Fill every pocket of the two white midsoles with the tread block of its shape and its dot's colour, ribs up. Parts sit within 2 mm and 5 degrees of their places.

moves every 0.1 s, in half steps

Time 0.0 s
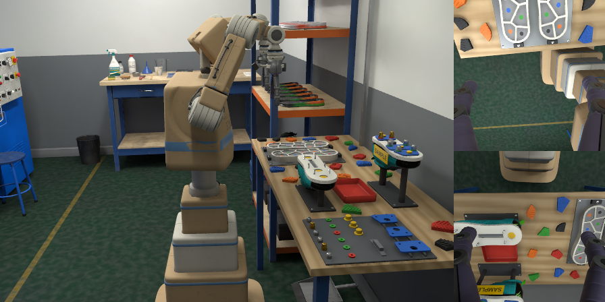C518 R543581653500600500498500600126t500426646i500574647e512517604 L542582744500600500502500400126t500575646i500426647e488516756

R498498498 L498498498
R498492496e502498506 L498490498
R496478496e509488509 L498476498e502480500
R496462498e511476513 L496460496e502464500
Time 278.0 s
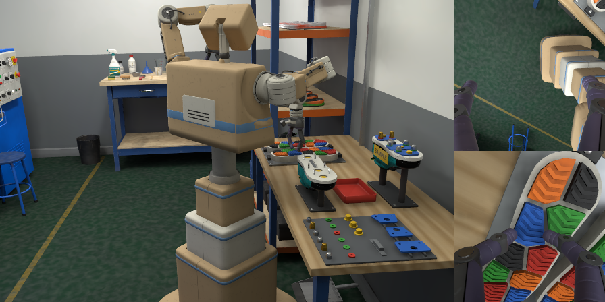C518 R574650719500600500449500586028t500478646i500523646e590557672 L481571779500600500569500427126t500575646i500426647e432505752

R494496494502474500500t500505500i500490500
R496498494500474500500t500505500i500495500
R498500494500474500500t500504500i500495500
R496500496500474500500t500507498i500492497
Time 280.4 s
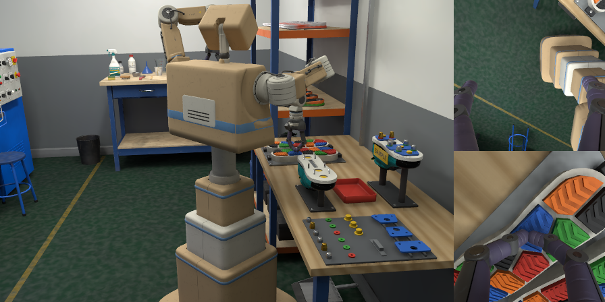C518 R575653718502600499425502566000t500492643i500504642e589557673 L481571779500600500569500427126t500575646i500426647e432505752

hold
R498496496502500502500t500481503i500519504
R498488496504500504500t500473503i500528504
R500484498504508504500
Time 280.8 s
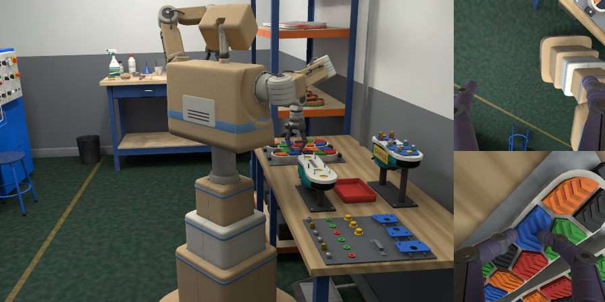C518 R575651718500600501425499566033t500472646i500522646e591557672 L481571779500600500569500427126t500575646i500426647e432505752

R500488500502522502500t500489500i500517501
R500494500500532500500t500498500i500506500
R498498500500536500500
R498498500500538500500
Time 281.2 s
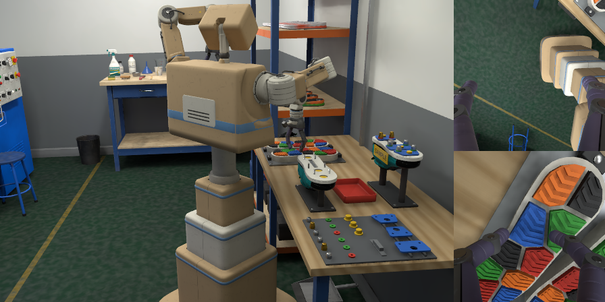C518 R574651719500600501443499582049t500467646i500532646e591558672 L481571779500600500569500427126t500575646i500426647e432505752

R498498498500538500500
R498498498500530500500
hold
hold
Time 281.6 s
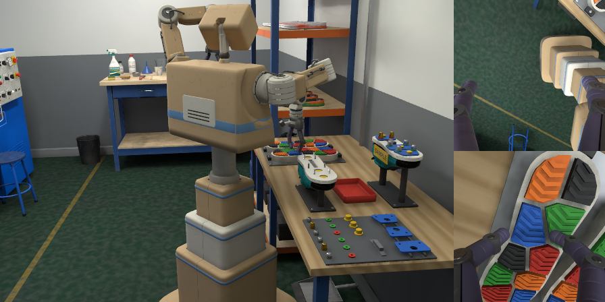C518 R574651719500600501458499591049t500467646i500532646e591559672 L481571779500600500569500427126t500575646i500426647e432505752

R493498492t500505500i500495500
R485498489500502500500t500512500i500488500
R483498487t500512500i500488500
R483498489t500512500i500488500
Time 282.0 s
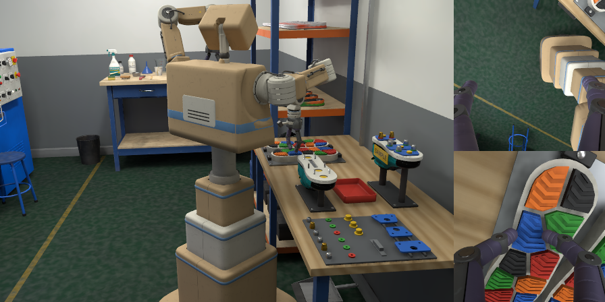C518 R572651717500600501459499591029t500477646i500523647e591559672 L481571779500600500569500427126t500575646i500426647e432505752

R483498489t500504499i500495499
R481496487500502500500t500514495i500480493
R481496487t500504499i500495499
R483498489t500512496i500484494e500496502
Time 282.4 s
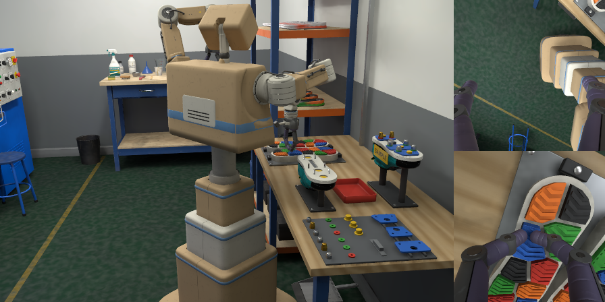C518 R568650715500600501459499591004t500489644i500509644e591560672 L481571779500600500569500427126t500575646i500426647e432505752

R483498489t500495502i500506503e498490502
R485500487500502500500e496492502
R489506493t500494503i500508504e494496504
R498510496e494500504
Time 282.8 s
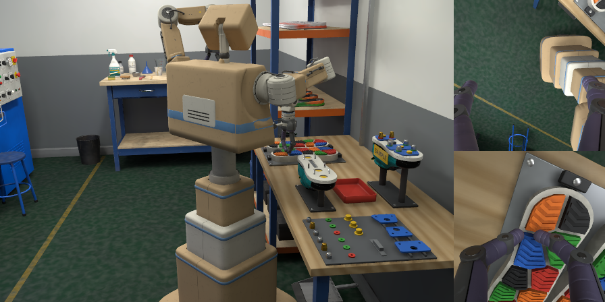C518 R565652714500600501460499592012t500485646i500514646e590558672 L481571779500600500569500427126t500575646i500426647e432505752

R506508498e502500500
R510502497
R512500497
R512500499
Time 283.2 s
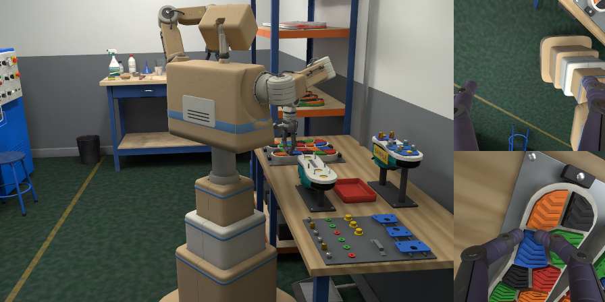C518 R567652714500600501460499592012t500485646i500514646e591558672 L481571779500600500569500427126t500575646i500426647e432505752

hold
R504498498500500500500i500501501
R500496496
R496494496
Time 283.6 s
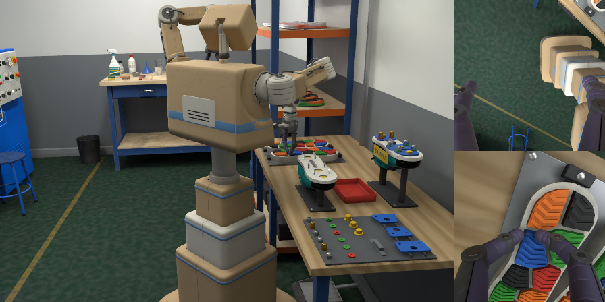C518 R567652714500600501460499592013t500485646i500514647e591558672 L481571779500600500569500427126t500575646i500426647e432505752

R496490496i500501500
R496486496
hold
Ri500499500
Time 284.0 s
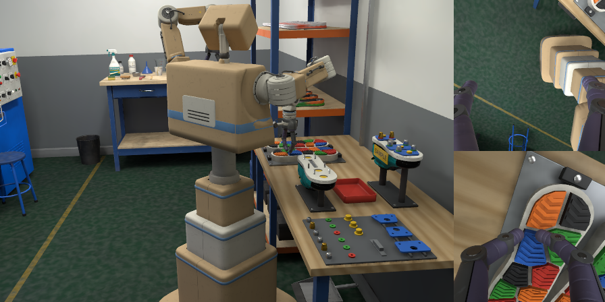C518 R566651714500600501460499592014t500485646i500515647e591557672 L481571779500600500569500427126t500575646i500426647e432505752

Ri500499500
hold
R502498498500502500500t500499500i500501500
R506496502500514500500
R510496505500526500500
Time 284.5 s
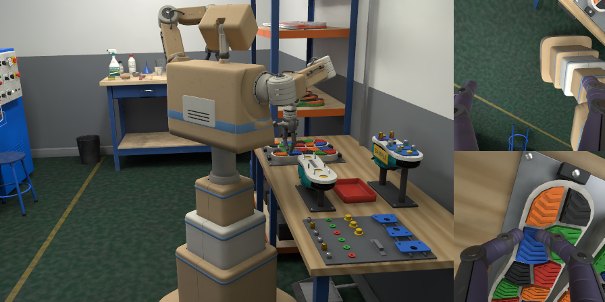C518 R567650715500600500467500594014t500484646i500515647e591557672 L481571779500600500569500427126t500575646i500426647e432505752

R511496507500532500500
R511498507502534500500
R512498505502534500500
R512498505500534500500
